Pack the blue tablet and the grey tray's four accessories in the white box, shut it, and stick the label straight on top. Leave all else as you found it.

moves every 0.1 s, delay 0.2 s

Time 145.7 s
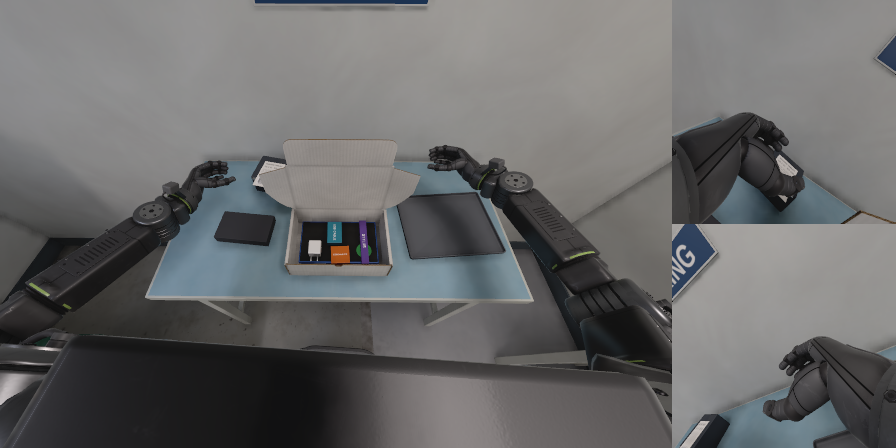C558 R569615374408526528529501596044t513511604i518568606m503568605r489568602l477570592e607593264 L430615362581526552554499416043t512488605i518432605m503432605r490431602l476430592e382587250 E504558

B480508470
hold
hold
hold
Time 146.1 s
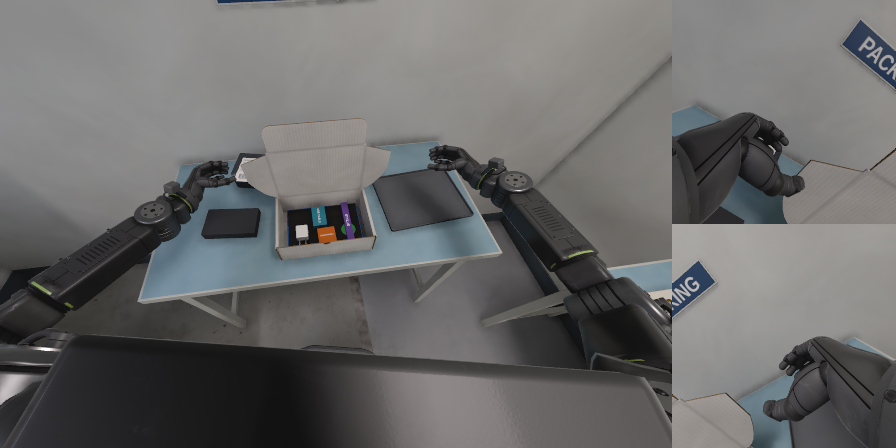C558 R569614376408526528529499596044t513511604i518568606m503568605r489568602l477570592e607594270 L430614365581525553554500416043t512489605i518432605m503432605r490431602l476430592e383587256 E504558

hold
hold
R500497495
hold
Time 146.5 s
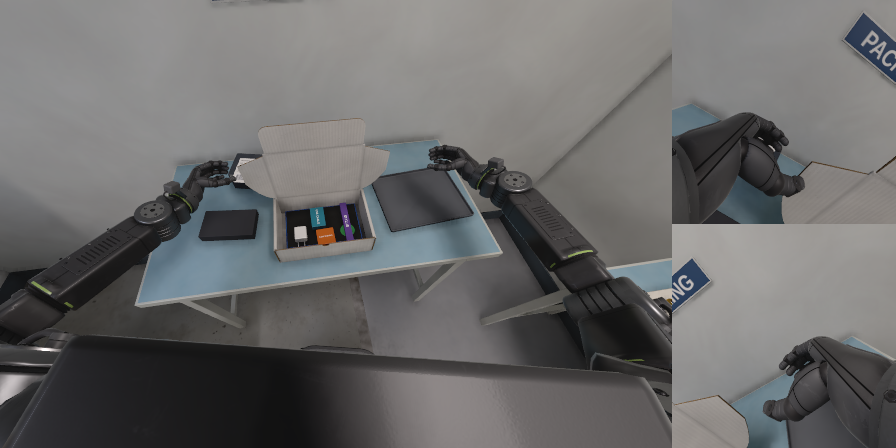C558 R569615375408526528529500596044t513511604i518568606m503568605r489568602l477570592e607594266 L430615363581526552554499416043t512489605i518432605m503432605r490431602l476430592e382587252 E504558

hold
hold
hold
hold
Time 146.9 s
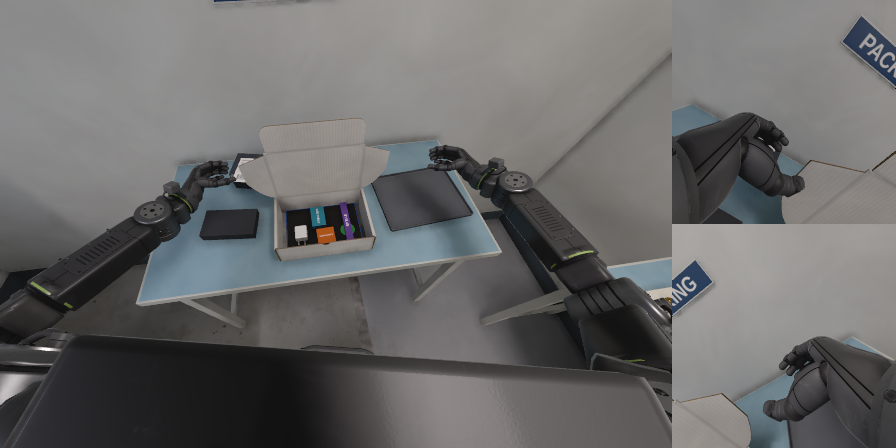C558 R569615375408526528529500596044t513511604i518568606m503568605r489568602l477570592e607594267 L430615364581525552554500416043t512489605i518432605m503432605r490431602l476430592e383587253 E504558

R489498500
R476499504
R459499508
R449499509
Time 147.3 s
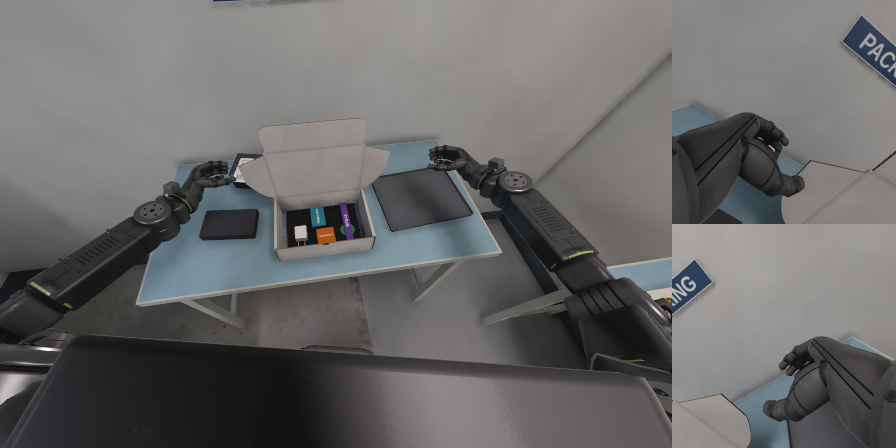C558 R569615375408526528529500596044t513511604i518568606m503568605r489568602l477570592e607594267 L430615363581525552554500416043t512489605i518432605m503432605r490431602l476430592e383587253 E504558

R451498508
R459498506
R474498504
R486499501
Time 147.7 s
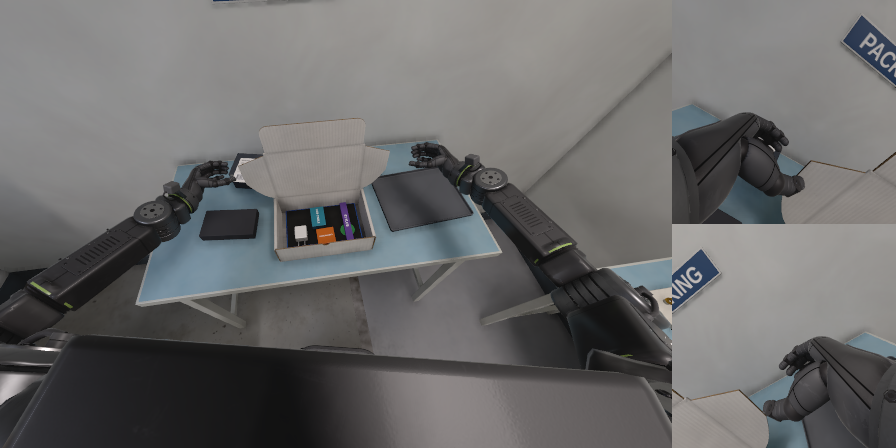C558 R553615378408526528529500596044t513511604i518568606m503568605r489568602l477570592e603594272 L430615363581525552554500416043t512489605i518432605m503432605r490431602l476430592e383587253 E504558

hold
hold
hold
hold
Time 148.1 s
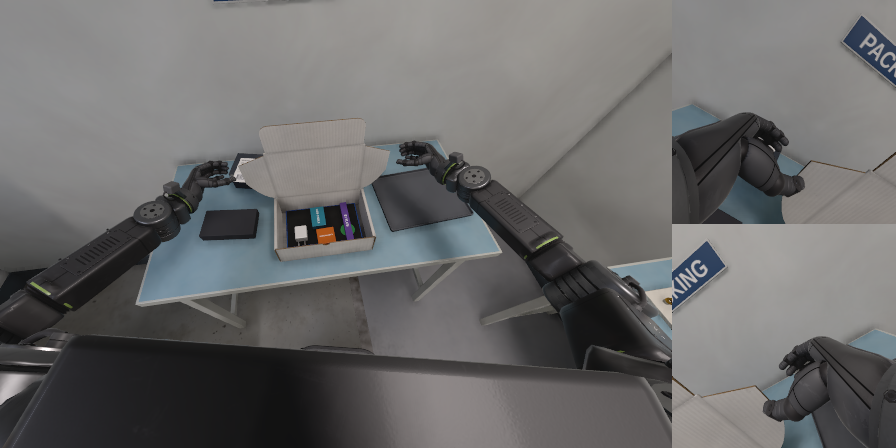C558 R548615379408526528529500596044t513511604i518568606m503568605r489568602l477570592e602594273 L430615363581525552554500416043t512489605i518432605m503432605r490431602l476430592e383587253 E504558

R493500499t500506500i500495500m500495500r500495500l500495500 L508500501t500495500i500505500m500505500r500505500l500505500
R485501498 L515501502
R481502498t500506500i500495500m500495500r500495500 L519501503500500501500t500495500i500505500m500505500r500505500l500505500
R481502498t500504500i500494500m500495500r500495500l500495500 L519501503t500496500i500505500m500505500r500505500l500505500
R482501498t500504500i500494500m500495500r500495500 L518501503t500496500i500504500m500505500r500505500l500505500
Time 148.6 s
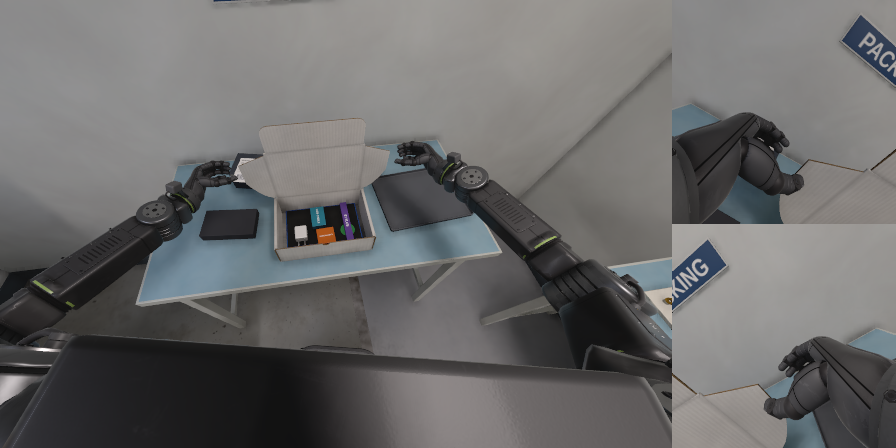C558 R546615379408526528529500596036t513516605i518564606m503564605r489564602l477565592e602594274 L433615364581525552554500416035t513485605i518437605m503436605r490436602l476435592e383587255 E504558

R483501497t500504500i500494500m500495500r500495500l500495500 L517501502t500496500i500504500m500505500r500505500l501505500
R485501497t500504500i500494500m500494500r500495500l500495500 L514501502t500495500i500504500m500505500r500504500l501505500
R489501498t500504500i500494500m500495500r500495500l500495500 L512500501t500495500i500504500m500505500r500504500l500505500
R493500499t500504500i500494500m500494500r500495500l500495500 Lt500495500i500504500m500505500r500504500l500505500
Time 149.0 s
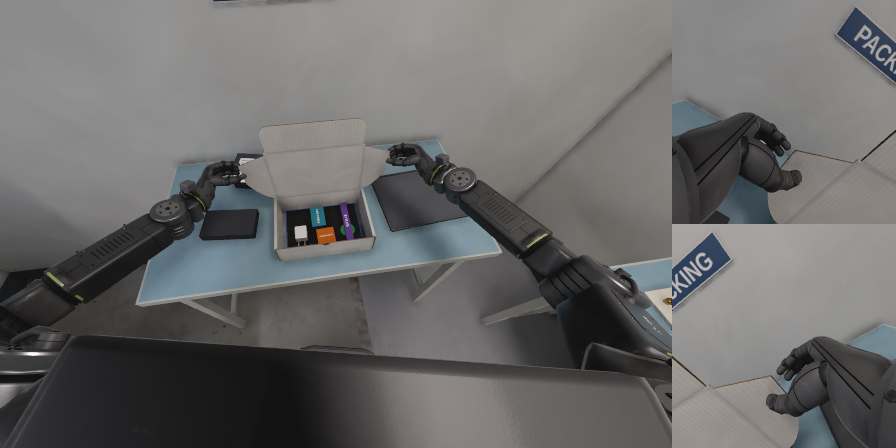C558 R540616379408526528529500596026t513519605i518558606m503559605r489558602l477561592e601593276 L438616365581526553554500416027t513481605i518441605m503441605r490441602l477440592e384587257 E504558

Rt500504500i500493500m500494500r500495500l500495500 Lt500495500i500504500m500505500r500504500l500505500
Rt500504500i500493500m500494500r500495500l500495500 Lt500495500i500504500m500505500r500504500l500505500
Rt500505500i500493500m500494500r500495500l500495500 Lt500495500i500505500m500505500r500504500l500505500
Rt500505500i500494500m500494500r500495500l500495500 Lt500495500i500505500m500505500r500504500l500505500
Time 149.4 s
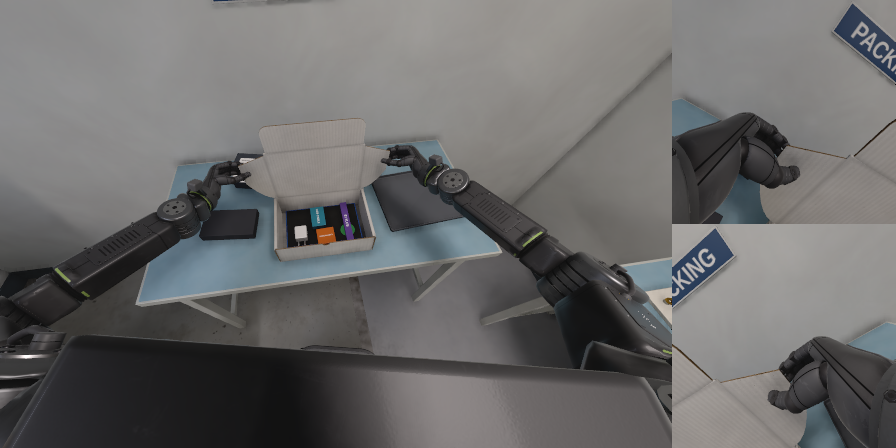C558 R537616379408526528529500596013t513524605i518549606m503551606r489552602l477554592e600593277 L440616366581526552554500416014t513474605i518446605m503448605r490446602l477447592e384587259 E504558

R500498497500501500500t500505500i500495499m500494500r500495500l500495500 L501500498t500495500i500505500m500505500r500504500l500505500
R499498489500505500500t500505500i500497499r500495500l500495500 L504500490500496500500t500494500i500505500m500505500r500505500l500505500
R498499479501510500500t500504499i500496499m501499499r500491500l500491500e524465505 L507501480500491500500t500499500i500505500m500503500r499500500
R497501468501514500500t501509496i499494498m501499498r501498499 L512502470500486500500t500500499i500505500m500500499r500499500
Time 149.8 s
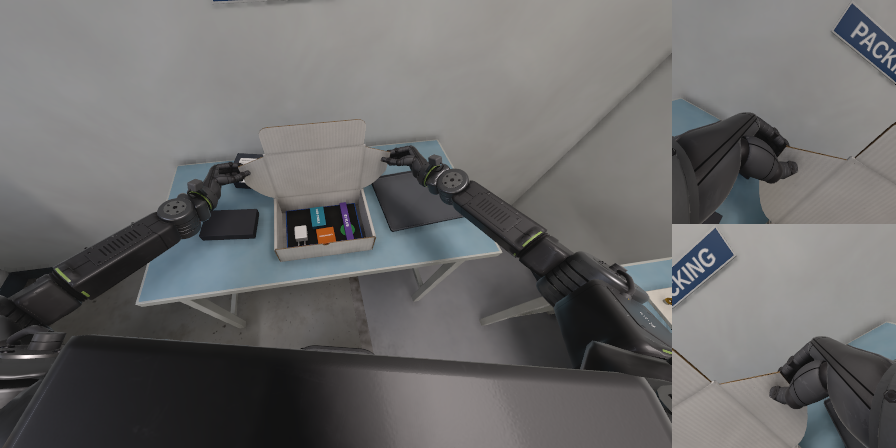C558 R537616379408526528529500596003t513528605i518544606m503544606r489547602l477549592e600593277 L440616366581526552554500416005t513470605i518452605m503453606r490450602l477452592e384587259 E504558

R496504461500517500500t503513494i499492497m501497497r501495498 L516503464500482500500t500494498i500501499m500503498r500502499l501504500
R493507458499519500500t504514495r501494497 L520504463500481500500t501488497i500503498m500505498
R487508458499520500500m500496499r501496498 L525506464501480499500t501484495i499505497m500507498
R482509460499521500500r501495498 L529507468501480499500i499506497m501507497r501503499
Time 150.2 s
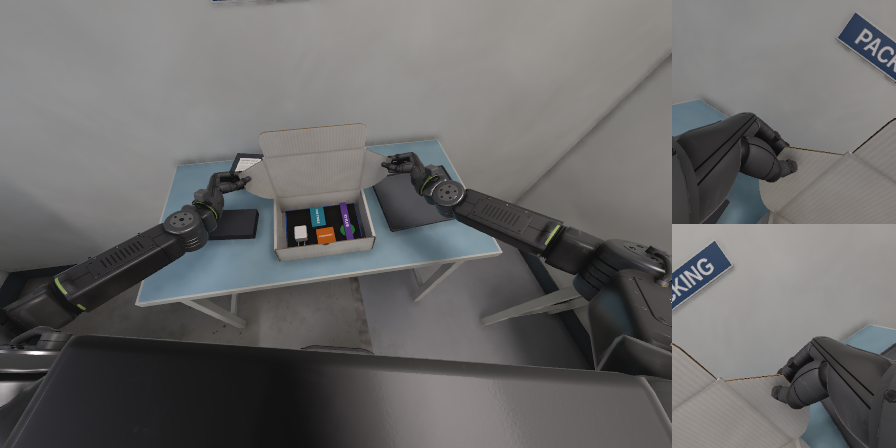C558 R537616370413525543544498590000t511531604i517541605m504544605r489545603l476542593e609580277 L443617357572527564567501425001t513468605i518455606m503453606r489450602l476456592e384589254 E504558

R478509463499521500500i499493497 L532508472500479499500t501488495i499507497m501508496l501500500
R474510467499521501500r501496498 L534508477500479499500
R472510471499521501500 L535509480500479499500r500501500e554553493
R473514472499519500500 L534513481500481499500e558549487
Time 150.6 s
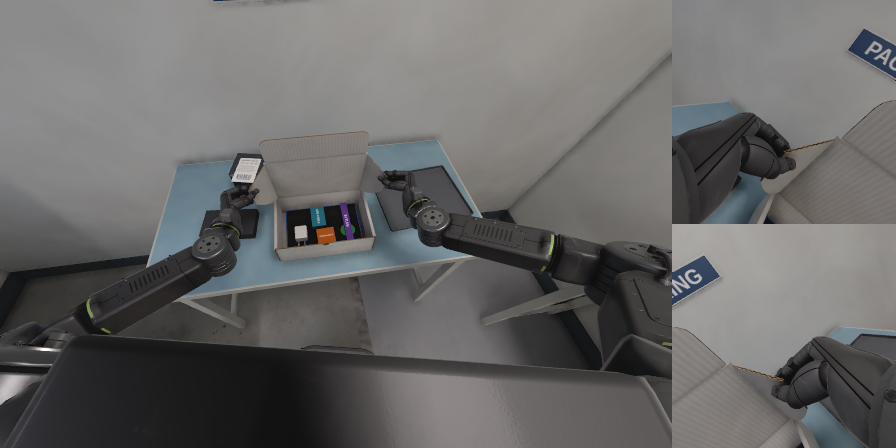C558 R532618360425525561563499578000t512531604i517542605m504543605r489543602l477540592e607585277 L451619349556526579581501442000t513466604i517455605m504454606r490453602l477459592e393601251 E504558

R477518472499515500500r500501500e471537495 L530517479500485499500e557543479
R484525472499509500500e478538483 L523523477500490499500m500508497e548532470
R492530474t503512496m500494497r499500500e486537472 L515528477e533521468
R498533476e494530469 L508533478499500500500t503487496i500510497m500511495r500501500e516509472
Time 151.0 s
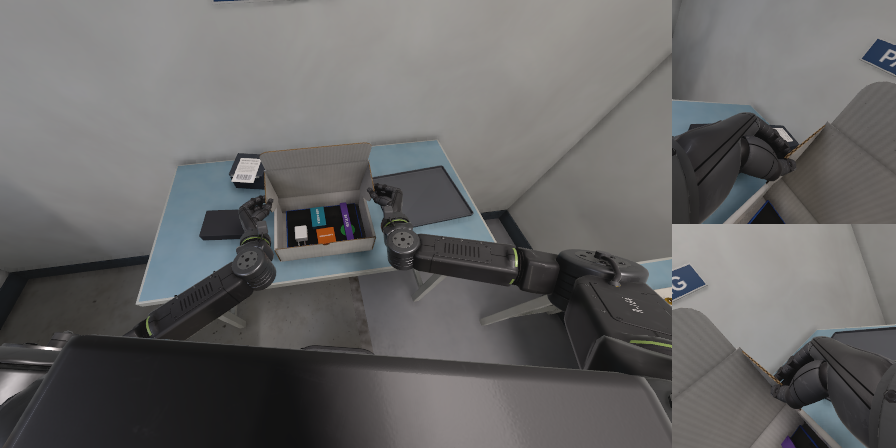C558 R525623352439525575578499563003t513530604i518546606m503546607r490542601l477540592e599595276 L459623343539525589592501460003t512467604i517451606m504451607r490453602l477458592e410615246 E504558

R502534479499497500500e499521473 L503534480499503500500
R504532484499496500500 L500532483499505500500
R505527488499495500500 L498527487499505499500
R503519492 L499519491
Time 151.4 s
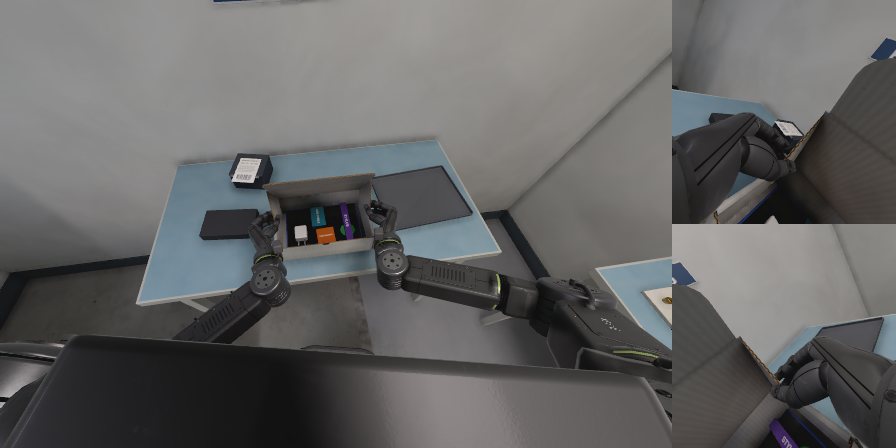C558 R525632345441525577579499561003t513530604i518547607m503545606r489542601l477540592e597603268 L461632337537525590592501462004t511468605i518450606m502452607r490454602l477458592e413618238 E504558

Lt504486495i499513495r500501500
Ri499485494r501499500 L500505497499502500500
R499502498
Ri499487495 Li499511496
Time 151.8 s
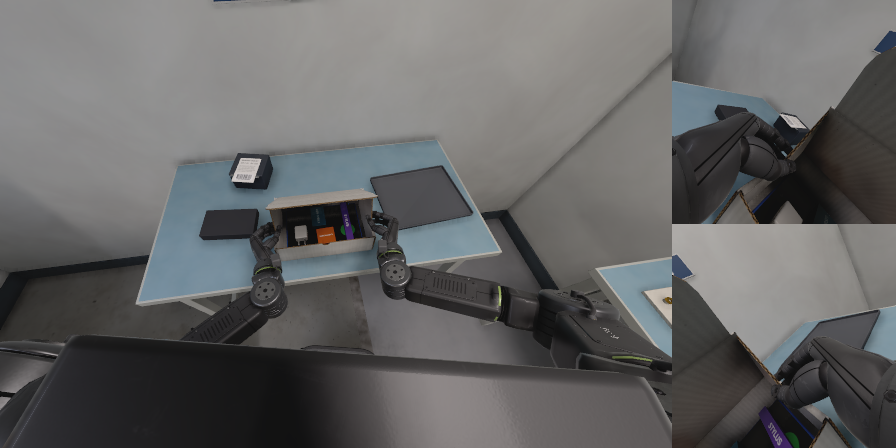C558 R527638343439525575577499564002t513531604i518546607m503545606r489542601l477540592e598604266 L461638334539525589591501459003t512468605i518451606m502452607r490455602l477458592e412617236 E504558

hold
Rt501509497i498490497m501496498 L501500498499500499500t504483494i498514495m502510495r500501500
R500499497t500503499i499497499m500499499 L502500498499496499500t505474488i498519492m502512494r500502499
R503498494t500499500i499500500m500501500r500501500l500501500 L503500498499492499500t506470484i498521489m502514492r500503499
R510495486500497500500t500499500i500501500m500501500r500502500l500502500 L504500498500488500500t505470484i500521490e529512494
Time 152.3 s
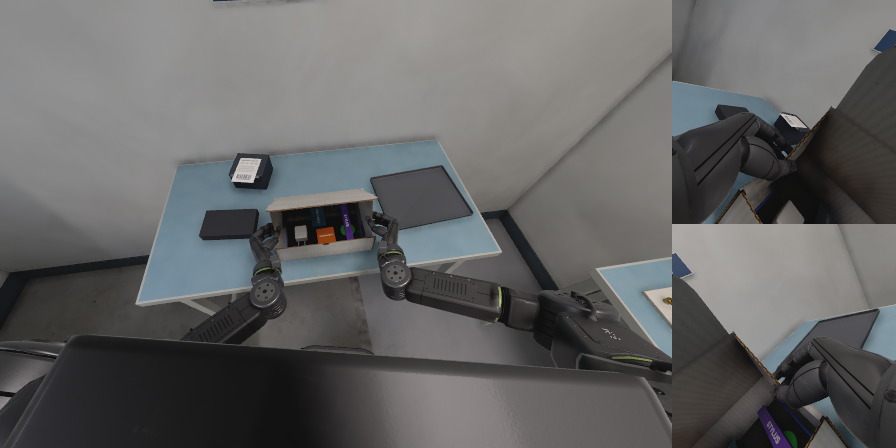C558 R527638343439526575577500564003t514530604i520546607m503545606r490541601l477540592e598604266 L461638334539525588591501459003t512467605i518451606m502452607r490455602l477458592e412617236 E504558

R516491479500495500500t500498500i500501499m500502500r500503500l500503500 L504500498500486500500t504473485m500515492e538514489
R519482476500490499500t500497500i500502500m500503500r500503500l500503500 L505499497500485500500t502472485i499518491r500501500e545515486
R518475477500484498500t500494500i500506499m500507500r500508500l500507500 L505500497500485500500e547514486
R513469482500479497500t499489500i499512499m500512499r500514501l499515501 L504500497499485499500m503510494r500501500e544511491
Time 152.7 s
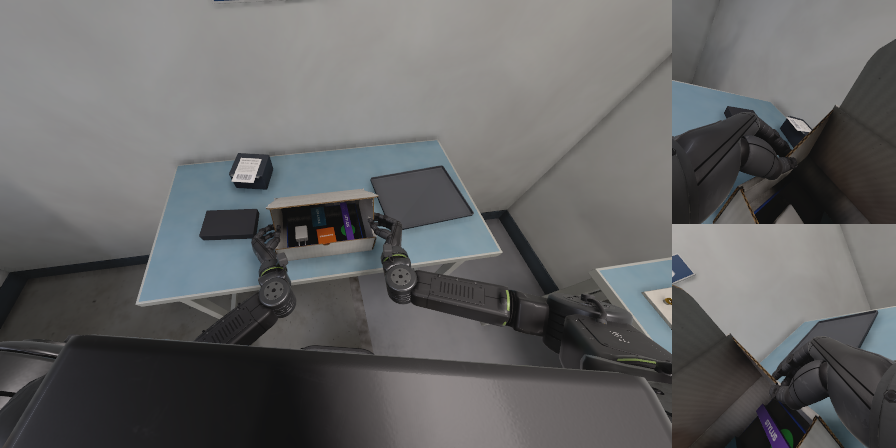C558 R529637339437526573576500565006t514529604i520548607m503546606r490542601l477541592e602602263 L461638334529525592595501470000t514465604i516454605m506454606r490458601l477458592e420620234 E504558

R508466485501476497500t499485500i499515499m500512499r500517501l500522500 L503500497500485499500
R505465488501475496500t499485500i498515499m500516499r500518501l500521500
R504464489501475496500t499491500m500511500r500513500 L501500498500494500500
R503464489500474496500t500497500l501507499
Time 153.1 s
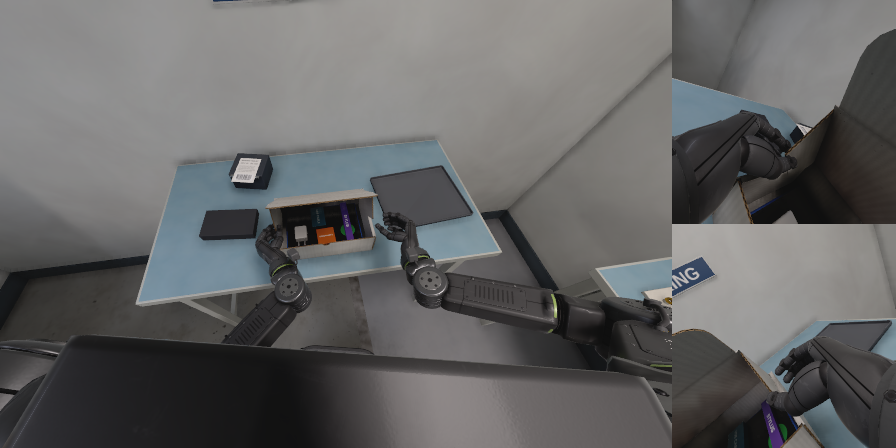C558 R533628333423528557559498581032t513516604i519561606m503559605r490559602l476560593e615588258 L461638334511526596599500488000t515465604i519454605m501456605r490459601l477458592e435624231 E504558

R503464489500474496500 Lt500472485i497519491m503510495r500501500
R503464489500474497500
R503464490500475497500
R502464491501475497500
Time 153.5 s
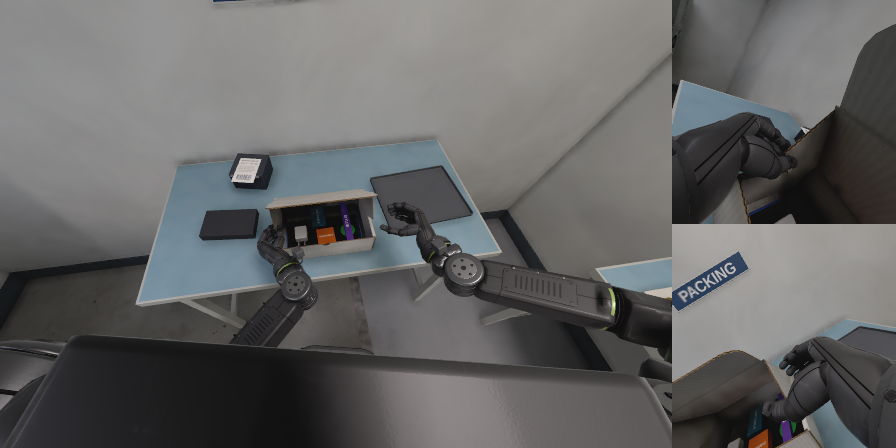C558 R533618329413531537538496593045t513510604i518568605m503568605r490569602l477570592e621579256 L461638334508526596600501492000t515465604i519454605m501456605r490459601l477458592e436625231 E504558

R501464490501474496500 Lt500473485i499519489m503511493r500501500
R501464491500474496500
R502466490500475495500
R502466490500475495500 Lt499473485i499518491m497510495r501501500
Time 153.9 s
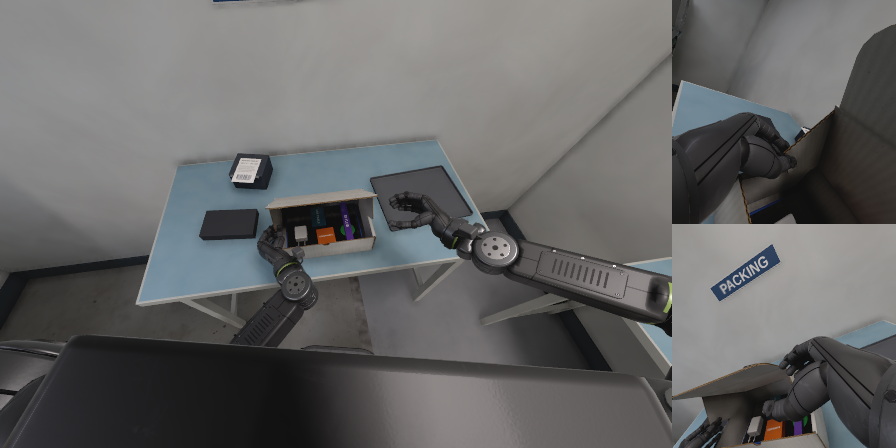C558 R534605325407534509507494600045t513510604i518568605m503568605r490569602l477570592e626569251 L461638334508526596600501492000t515465604i517454605m505455605r490461601l477458592e436625231 E504558

R502465489500475496500
R501464489500474497500
R500464490500474497500 Lm500511494
R497468493501474497500
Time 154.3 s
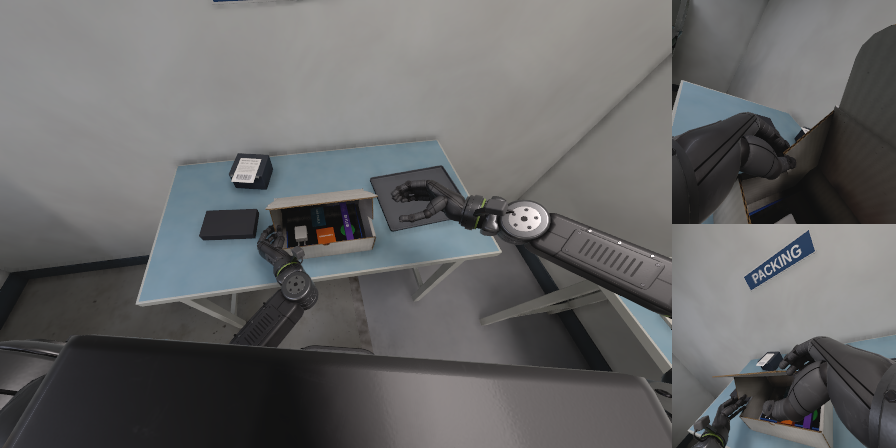C558 R535595322410539483480495598045t513510604i518568605m503568605r490569602l477570592e626570249 L461638334508526596600500492000t514465604i518454605m503455605r491462601l477458592e436625231 E504558

R493474497501476496500
R484487504504482492500 Li498519490m503511494
R476499511507490488500
R470507515510499485500
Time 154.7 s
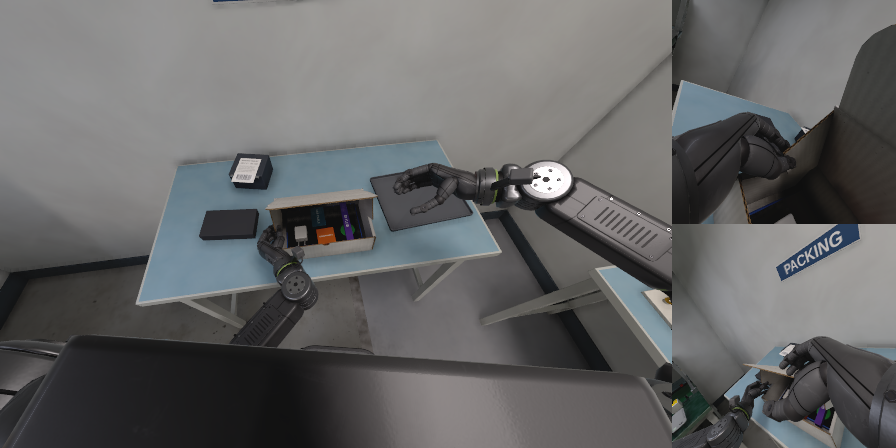C558 R535586319418542462457496590045t513510604i518568605m503568605r490569602l477570592e624571254 L461638334508526596600500492000t514465604i518454605m501456605r491462601l477458592e436625231 E504558

R469510516512505483500
R469509515514509482500
R470509514515510482500
R470509514516510482500
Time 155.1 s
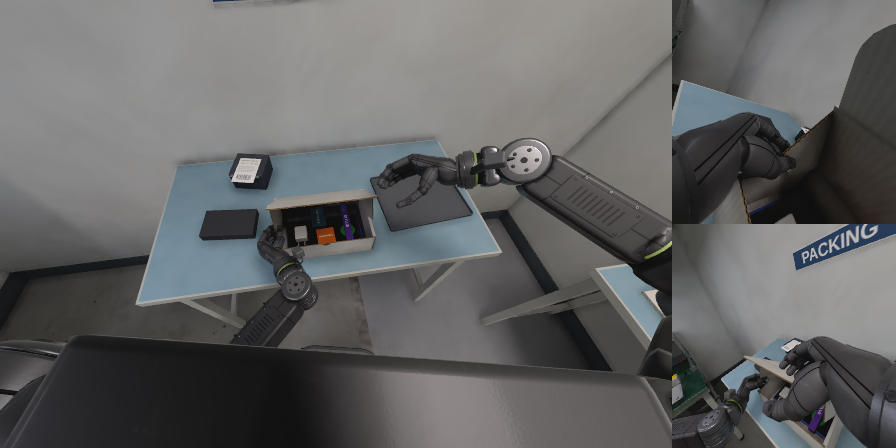C558 R526588324428559463451495587045t513510604i518568605m503568605r490569602l477570592e619572267 L461638334508526596600500492000t514465604i518454605m501456605r491462601l477458592e436625231 E504558

R470510515516510482500
R469510515516510482500 Lt499474486i498520490m503512494
R469510516516511482500
R469510516516511482500
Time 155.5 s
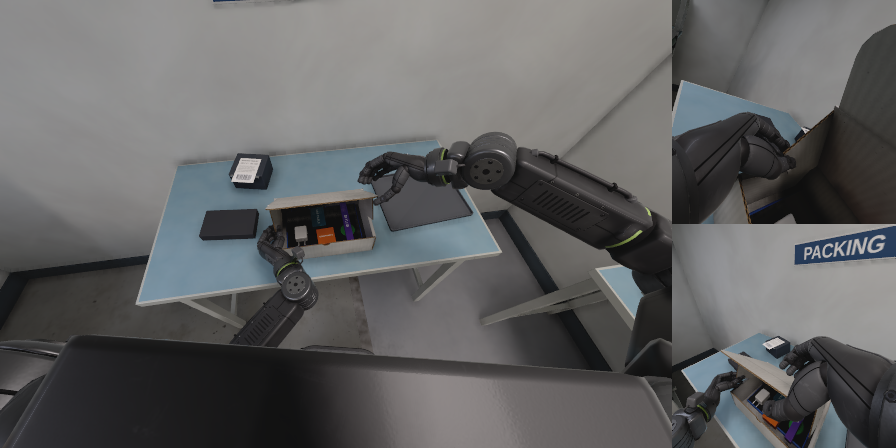C558 R517593330440577481459490590045t513510604i518568605m503568605r490569602l477570592e614572276 L461638334508526596600500492000t514465604i518454605m501456605r491462601l477458592e436625231 E504558

R469510516515511482500 Li498519490m498509495
R471509514514511484500
R474509513514510485500
R477512508513509486500 Lm500510495
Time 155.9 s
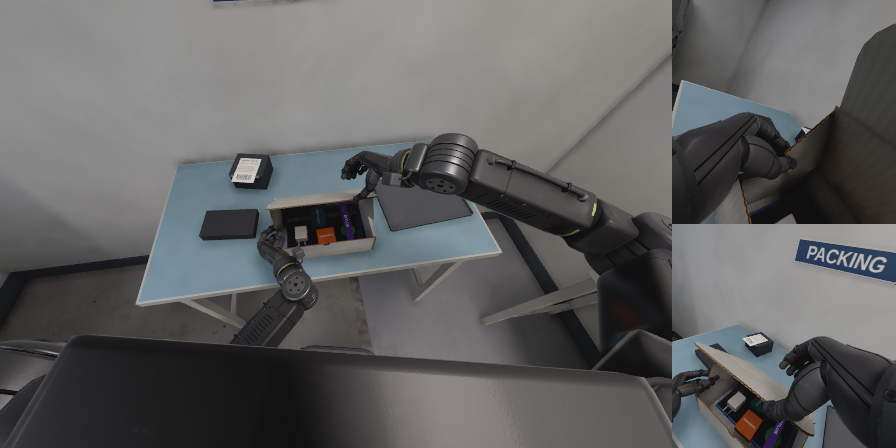C558 R509596335453588497465484592045t513510604i518568605m503568605r490569602l477570592e606575284 L461638334508526596600500492000t514465604i518455605m506455605r491462601l477458592e436625231 E504558

R481516502511507488500
R488521493508505492500
R495526485506503496500e493516496
R500531483504502499500
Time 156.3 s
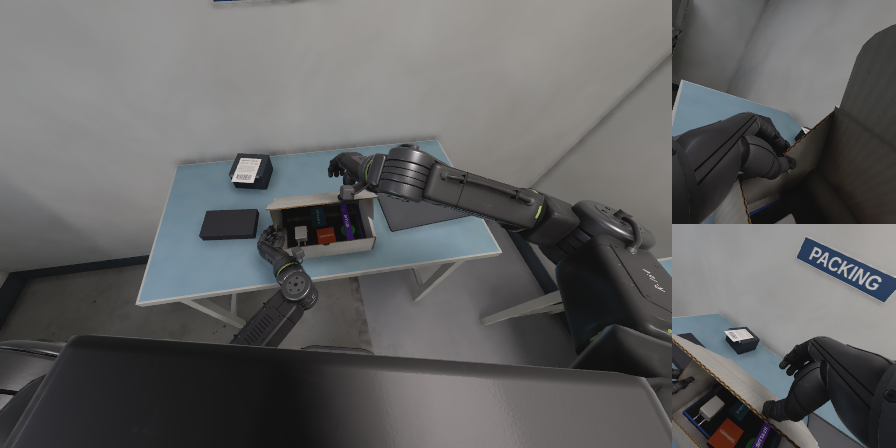C558 R502600339468594514471477593045t513511604i518568605m503568605r490569602l477570592e595579292 L461638334508526596600500492000t514465604i518455605m504455605r491462601l477458592e437625231 E504558

R502536485503501500500t499497500
R502539492503501501500
R500541501t499493501
R499539511503501501500t499493501
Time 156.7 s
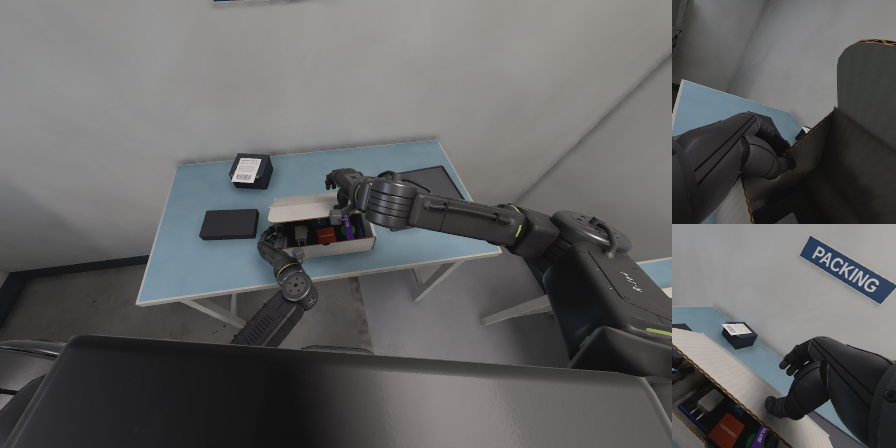C558 R501610335472594520473472592040t513515604i518568605m503568605r490569602l477570592e594586289 L461639334508526596600500492000t512465604i518455605m505455605r491462601l478458592e436625231 E504558

R498536518503500501500t499493501 Ll498500500
R498530522503500501500
R498524523503500501500e492507500
R499517518t499500500r500498500l500498500e494504501
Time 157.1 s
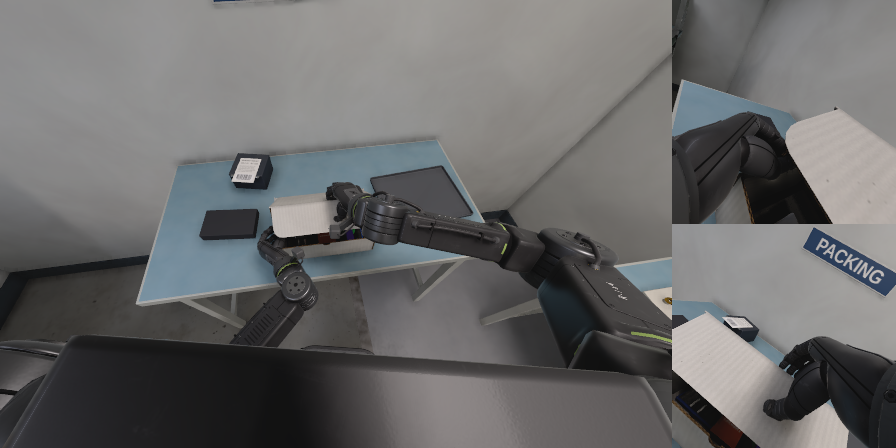C558 R500621339471593523474469592047t513509605i518569605m503569605r490569602l477570592e592591286 L461639334508526596600500492000t512465604i518455605m505455605r491462601l478458592e437625231 E504558

Rt499509499i500496500r500495500l500495500e496502501
Rt499511499 L501499499500500500500
Rm500498500r500499500
Rt498508500r500499500
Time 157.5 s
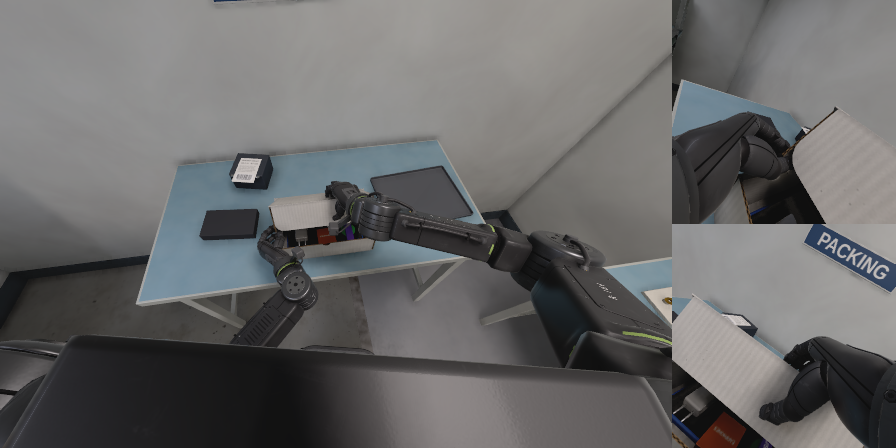C558 R500625344470592525475467591049t514507605i518568605m503569605r490567602l477567592e591592287 L461639334508526596600500492000t513465604i518455605m505455605r491462601l477458592e437625231 E504558

hold
L501499498t501479490i499515493m499508496
L501499496t500493498i499505498m500503499
L500500493t500501500i501500500m501500500
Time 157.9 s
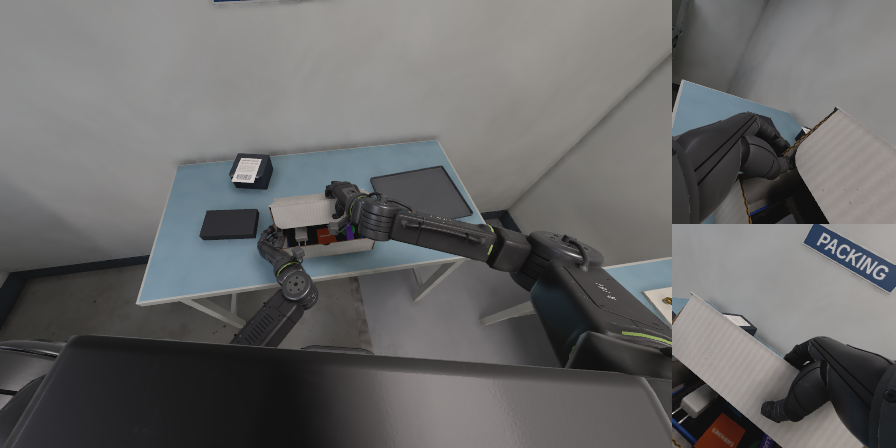C558 R499625344470592526475466591047t514509605i518568605m503569605r490567602l477566592e591592287 L461639334508526596600500492000t513465604i518455605m505455605r491462601l477458592e437625232 E504558

L500500486t500501500i503499500m501499500r500498500l500498500
L499500479t500501500i501498500m500498500r500497500l500497500
L495501478500501502500t500502499i501498499m500498499r500496500l500496500e495495479
R501503500500501500500t498506499 L490502480500502504500t500506500i501495500m500494500r500492501l500493500e497494475
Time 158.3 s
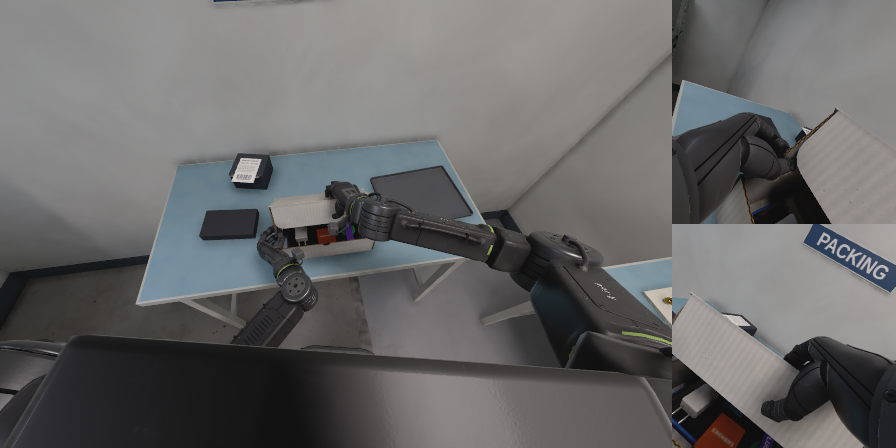C558 R499625344470592526475466591046t514509605i518568605m503568605r490567602l477566592e590592287 L461638332508526596600500492002t513467605i517452605m505453606r491461601l477457592e436624229 E504558

R502509496502501501500t498505499 L481504484499504509500t500507500r500489501l500491500e495492471
R503516492504501502500 L472507486499505513500m499496500r499491501l500493500e486490474
R504522488506501502500t498504500i500498500 L465508493498507517500i500499500r499493501l500494500
R505525486507502502500 L462508501498509520500
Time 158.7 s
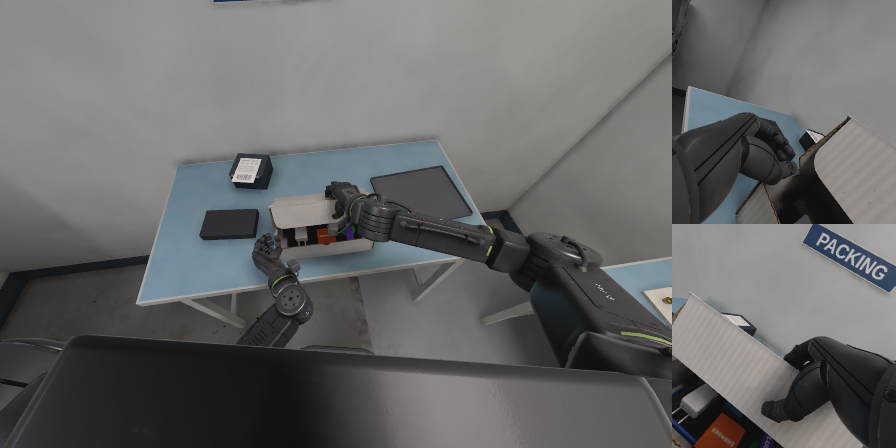C558 R499626344470591527475465590047t514509604i518568605m503568605r490567602l477566592e590592287 L459639327509526596599504490010t512472604i518448605m505449606r491453601l477451592e435623223 E504558

R505527485507502502500t498506500m500499500 L464507512498510522500
R505528485506502503500t498510499i499498500 L469506520498510523500
R505527486505501502500r499499500 L476504522498508520500
R504525488504501502500t500510500e501514481 L483503520498506516500
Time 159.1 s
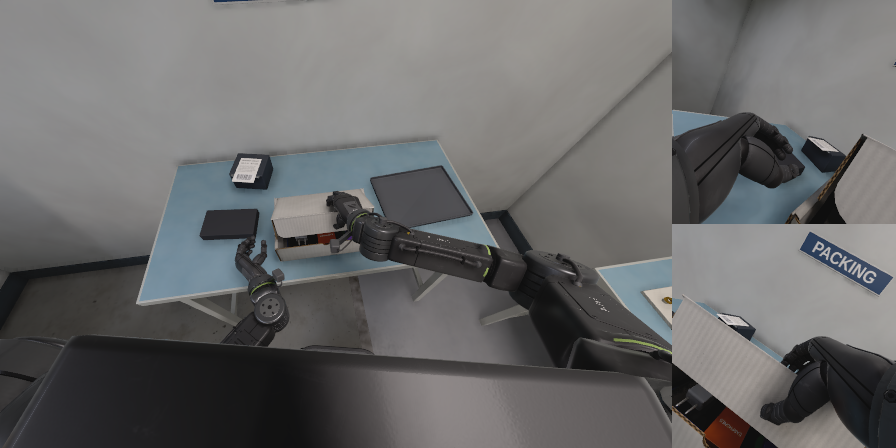C558 R500632341468588534478458588049t513506604i518568605m503569605r490567602l477566592e591599280 L448642326512530595595523481014t513474604i518447605m504447605r490447602l477445592e425619220 E504558

R504518491t500508500m500497500 L490501514499504510500
Rt501507500r500498500
Rm500495499
Rr500498500
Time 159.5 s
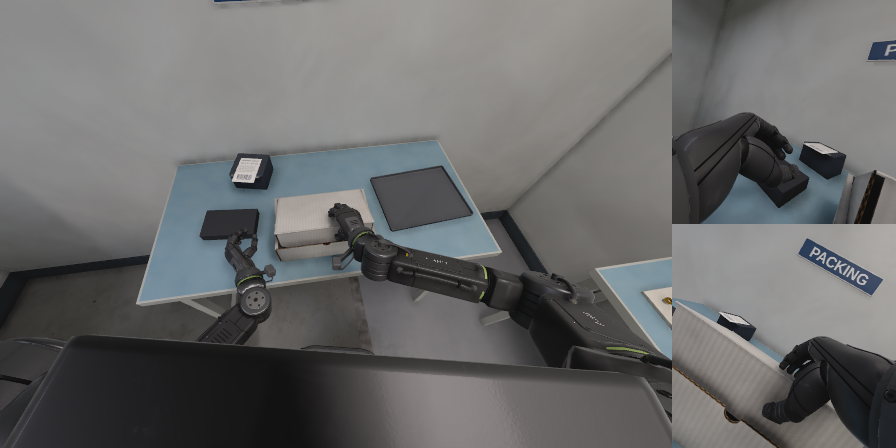C558 R501639336466585540479452585049t512508605i517568605m503571605r490569602l477566592e592604273 L441643333513534593587541473014t513474604i518447605m504447605r490447602l477445592e418618225 E504558

hold
hold
R503503493496500499500t500504500i500499500m500497500r500499500 L498500505500502504500t500506500i500495500m499494500r500495500l500495500
R504506487494499498500t499500500i500499500m500499500r500499500 L495500512499503508500t500511500i500489500m499489500r500490500l500490500
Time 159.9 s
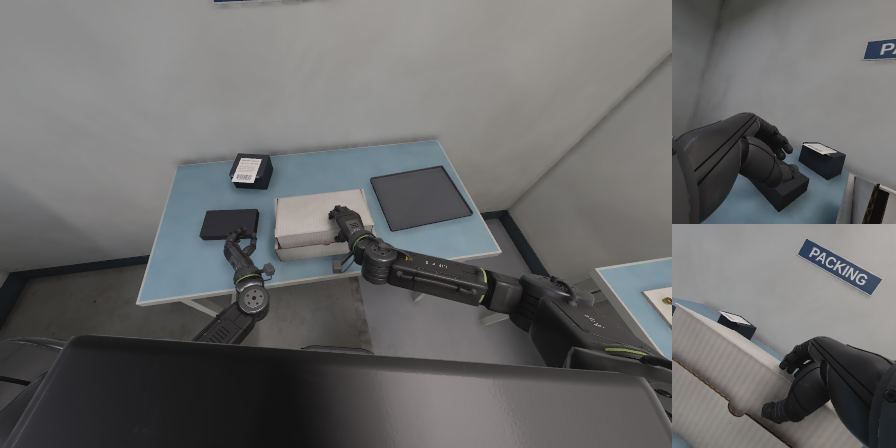C558 R501640336466585540480452585049t513508605i517568605m504571605r490570602l477566592e592604273 L441643333513534593586542472014t513474604i518447605m504447605r490447602l477445592e418618225 E504558

R504511483493499497500t500499500i500501500m500501500r500501500l500501500 L490500522499506514500t500514500i500486500m500486500r500487500l500487500
R503516483493498498500t500497500i500502500m500502500r500502500l500502500 L486501529498508518500r500490500
R502520486t500496500i500503500m500502500r500502500l500503500 L484501534498510521500
R502521490t500496500i500503500m500501500r500502500l500504500 L483502536498510523500l500498500
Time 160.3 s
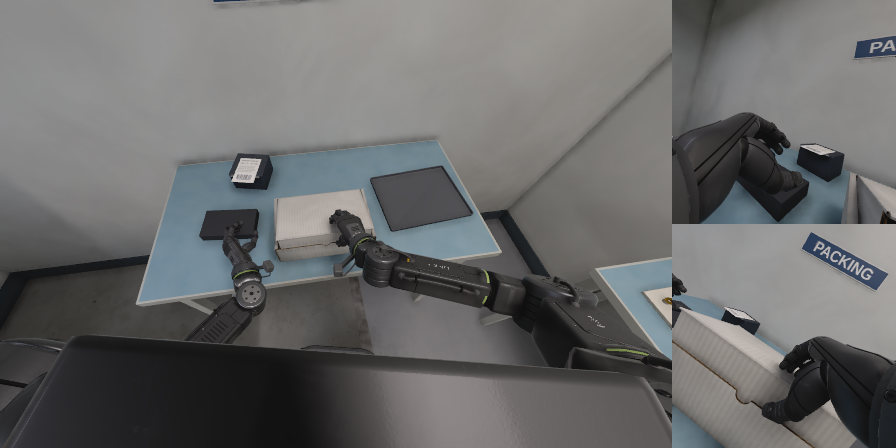C558 R502643332468588535478457588052t513507605i518569605m504574605r490573602l477566592e592604272 L438644339514537592579552467040t513487604i518434605m503434605r490434602l477432592e415617230 E504558

R501519494t500496500i500504500m500502500r500502500l500504500 L482501537498510523500
R501516496 L482501537498510524500
L482501538497510524500
R501505499 L482502538497510524500
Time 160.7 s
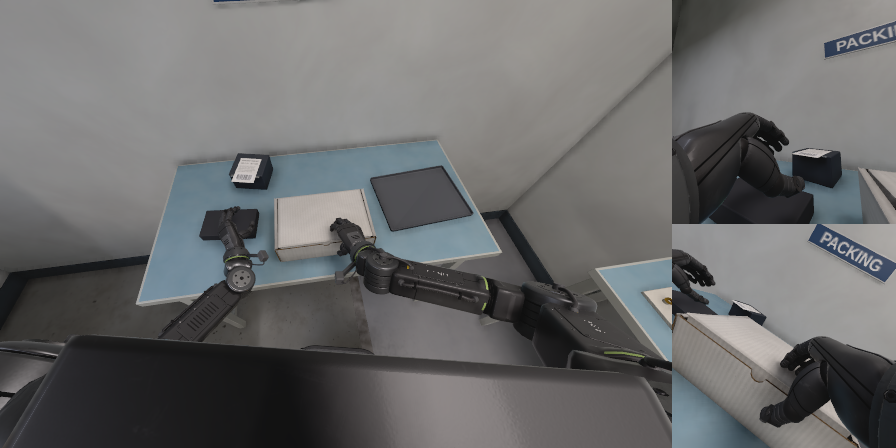C558 R502648329468589532477459588059t513503605i518573605m503578605r490577602l477571592e592605270 L434644349514541590562567459044t512489604i518432605m504432605r490432602l477430592e411616237 E504558

R504497500e504495504 L482502538497510523500
R509490501m500498500 L482502537498510523500
R515481502r500498500 L483502537498510523500
R518475502i500502500m500498500l500505500 L485502536497510523500
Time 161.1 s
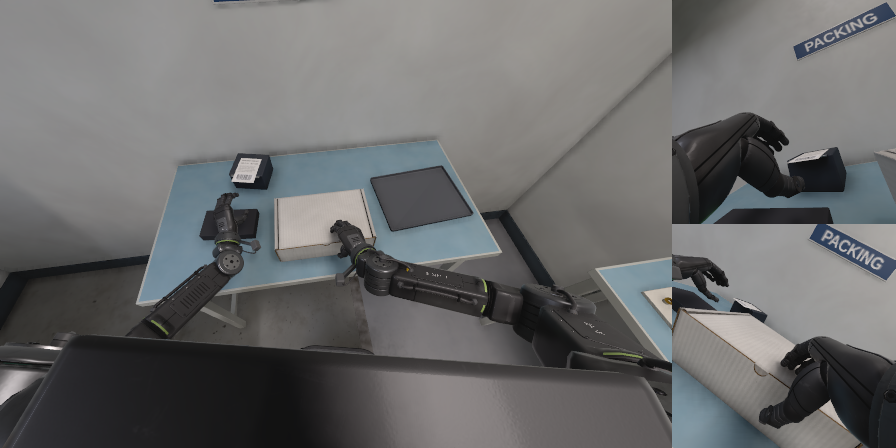C558 R503649329468589532477460588061t513502605i518574605m504578605r490577602l477571592e592606269 L428645362513547587538579452044t512489604i518432605m504432605r490432602l477430592e407613248 E504558

R517476501r499500500l500506499 L488503531497509520500
R515479501 L491503524498507516500
R510487500 L495502515499504510500
Rt500501500
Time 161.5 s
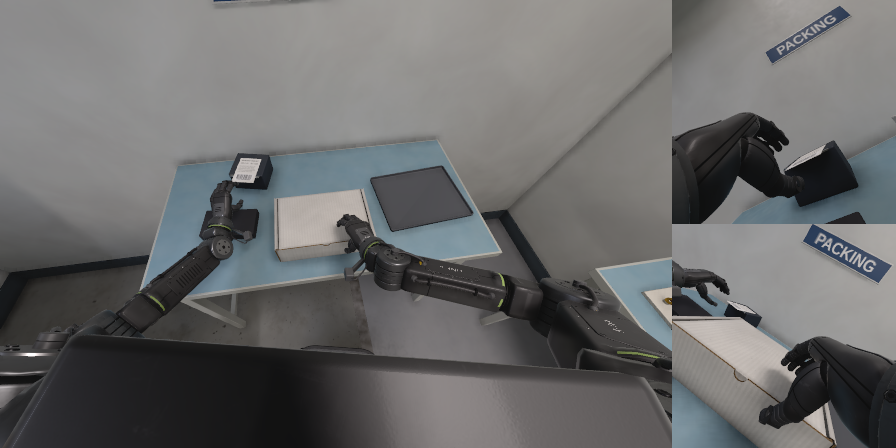C558 R508643330468589532477460589061t513502605i518575605m504576605r490576602l477576591e597601270 L424647373510552585513584447044t512489604i518432605m504432605r490432602l477430592e404609259 E504558

hold
hold
hold
L500499499
